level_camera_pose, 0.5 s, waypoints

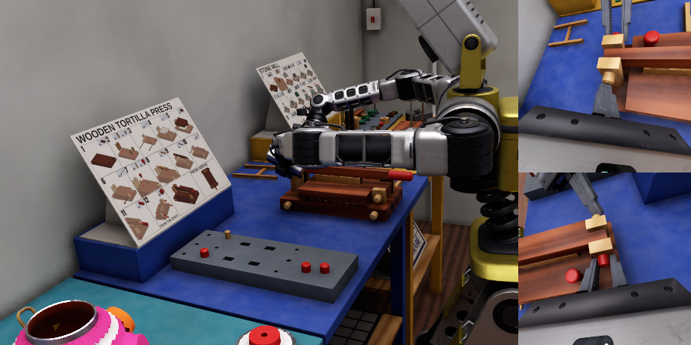R 99 532 1608, -33 71 -62, -88 1 48, 20. L 42 532 1509, 4 68 73, 81 41 -43, 0. Base. Camera 643, -3 33 95, 100 9 0
R525633652467571438412501548020 L510633627504568573581541457000 B500500500

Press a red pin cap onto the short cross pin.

R524633650467570437412501547000 L512633629505567574580541457000
